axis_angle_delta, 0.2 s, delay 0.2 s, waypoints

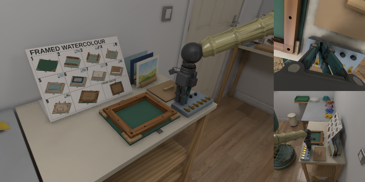R 675 -324 841, 0 0 -100, -4 -100 0, 9. Camera 289 323 1316, 63 -58 -52, -65 -76 5

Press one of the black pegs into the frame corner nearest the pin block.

position: 0.0 0.0 2.0; gripper: 0.0
